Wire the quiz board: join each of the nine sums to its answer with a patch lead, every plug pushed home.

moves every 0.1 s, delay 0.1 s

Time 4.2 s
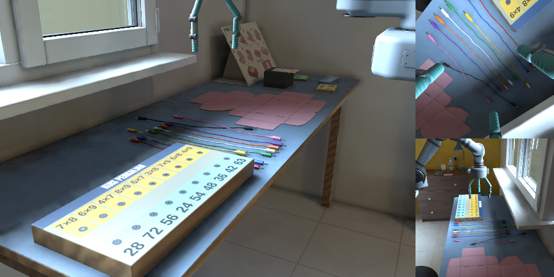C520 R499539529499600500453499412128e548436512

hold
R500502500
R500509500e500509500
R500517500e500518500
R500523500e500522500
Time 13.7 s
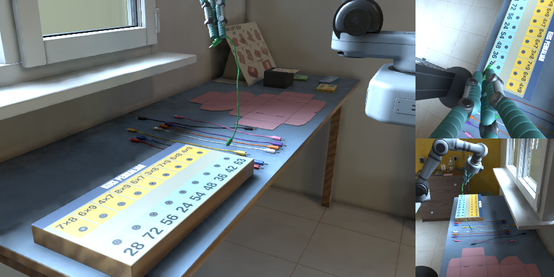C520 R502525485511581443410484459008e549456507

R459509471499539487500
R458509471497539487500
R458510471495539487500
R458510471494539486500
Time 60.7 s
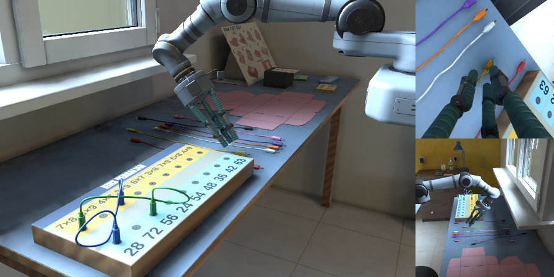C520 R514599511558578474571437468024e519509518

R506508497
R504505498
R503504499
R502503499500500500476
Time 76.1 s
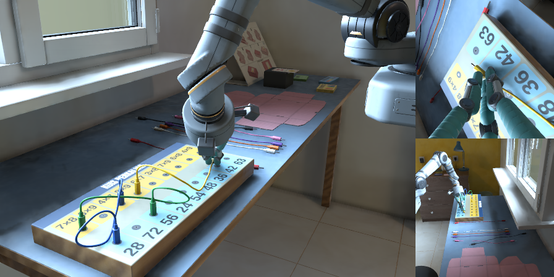C520 R503592464506578562582532453007e528487435

R486459472493512513500
R484462466490518521500
R483471465487523527500
R482478464485525529500
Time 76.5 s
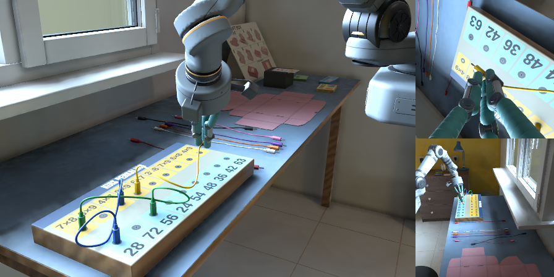C520 R497576452497586552561542433007e535474436

R482483465485525529500
R482487465486524528500
R483489465486523528500
R484490467487522527500
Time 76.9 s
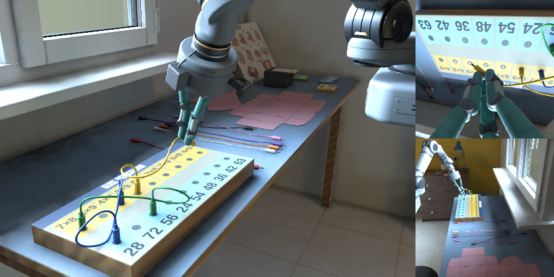C520 R490569436476590537512540409007e544465436

R485490469487521525500e515496483
R485491469487520525500
R485491469488521525500
R484493467488522526500
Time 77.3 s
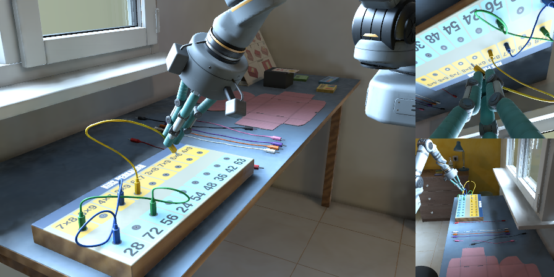C520 R483565423454583531471518406007e551463430

R482497465487522527500
R481508462487521526500
R481521462488519524500
R486537472492512517500
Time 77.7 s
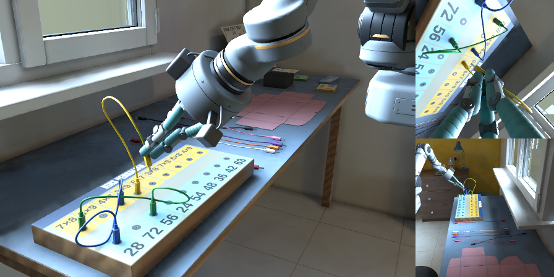C520 R476566407436569535441485421007e552472415

R491546484496506509500
R496539494498502504500
R499525500
R500512502
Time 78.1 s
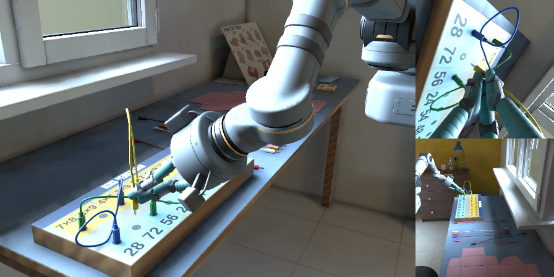C520 R473583400431562537436473428007e548491403

hold
hold
hold
R502503497
R503506494
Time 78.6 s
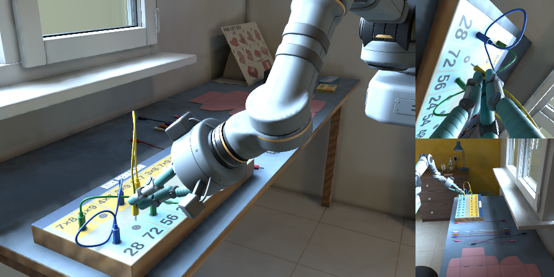C520 R473585401431563537436473428007e548493403

R501506496
R499505501
R498504503
R498503502
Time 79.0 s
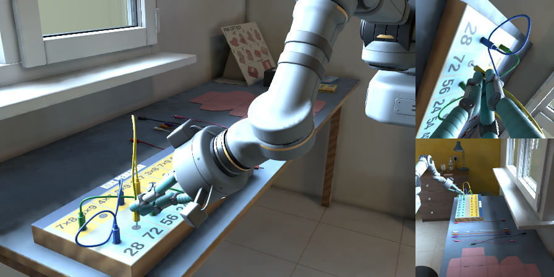C520 R473587400431562537436473428007e548496402

R499504500
R500505500
R501505500
hold
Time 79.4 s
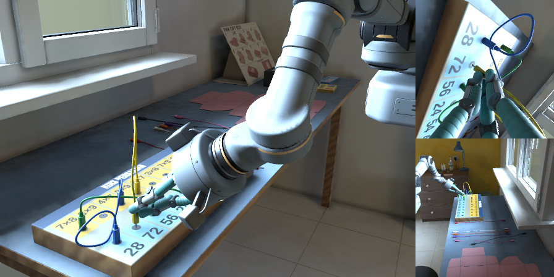C520 R473588400431562537436473428007e547497402

hold
R500507500500500498500
R500510501
R500512501
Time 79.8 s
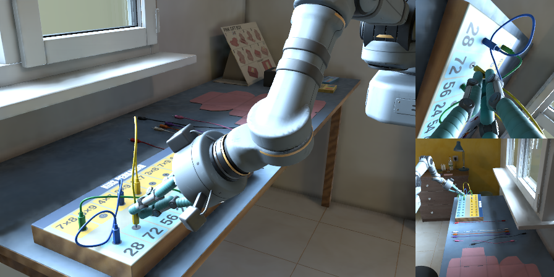C520 R473589400431562537436473428007e547498402

R500514501500500498500
R500515501
R500515501
R500512501
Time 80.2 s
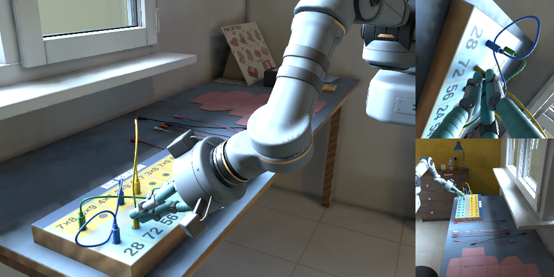C520 R473591400431562538436472428007e547500401

hold
hold
R500506501
R500501501499500498517
R500500501
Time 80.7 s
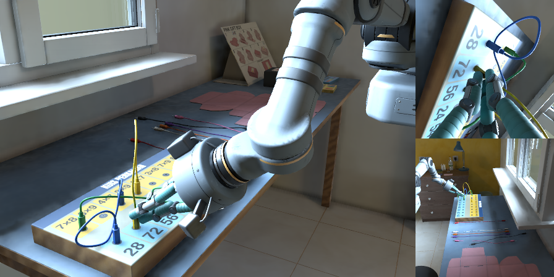C520 R473591400431562537436473428007e547500401

hold
R500499500500500500500
hold
hold
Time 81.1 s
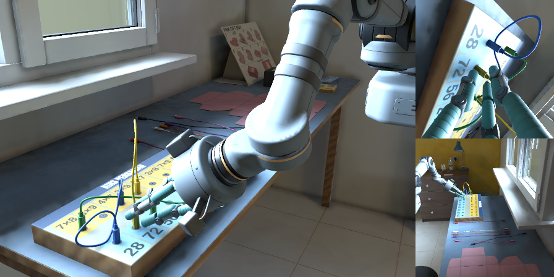C520 R473591400431562537436473428024e547499402

R501499499
R507494497
R513486493499500499500
R517471491497500494500
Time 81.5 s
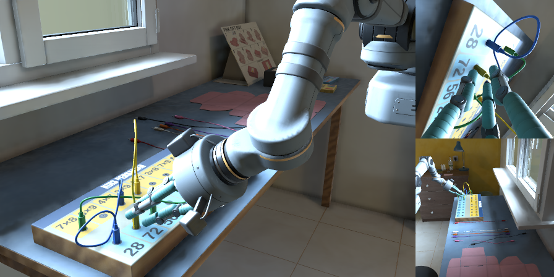C520 R474590400431562537436473428024e548498402

R517459494494500488500
R511456499493500483500
R504457503492499480500
R501460504494496480500
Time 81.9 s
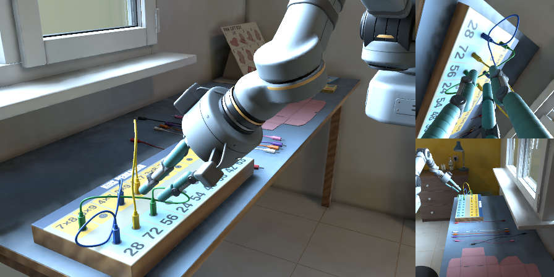C520 R481574397441575532433477430024e552480408

R500462507497493482500
R500464517502490487500
R498469529507485491500
R495483542512479491500
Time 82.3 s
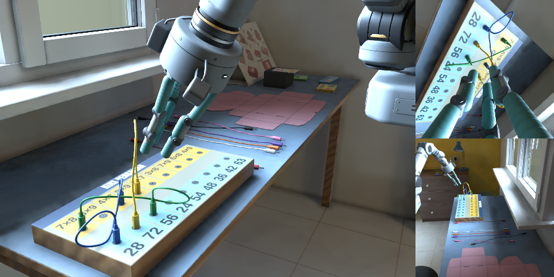C520 R481557400459588523437490423024e551469421

R492498551516474490500
R490508554518470489500
R491512553519468488500
R492515553519467488500
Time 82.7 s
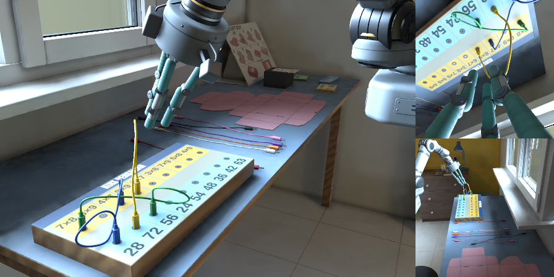C520 R477554421461588527471516406024e549463433

R492517552519467488500
R491517552520467488500
R491517551520467488500
R492518551519468488500
